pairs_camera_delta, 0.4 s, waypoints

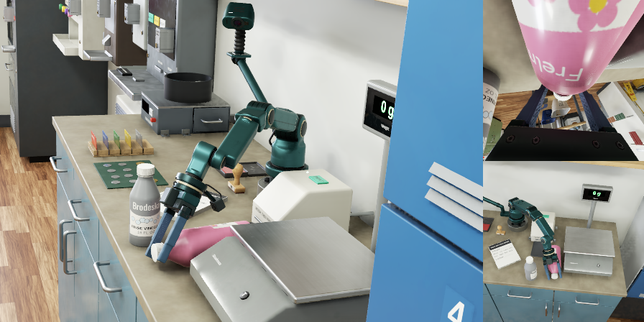R -174 191 1491, -42 89 -20, 45 2 -89, 61. Camera 680, 6 -95 -30

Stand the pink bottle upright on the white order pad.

position x=-1 y=+1 z=+0 rotation rx=-0.4 ry=+0.1 rz=-0.3 grip=-7
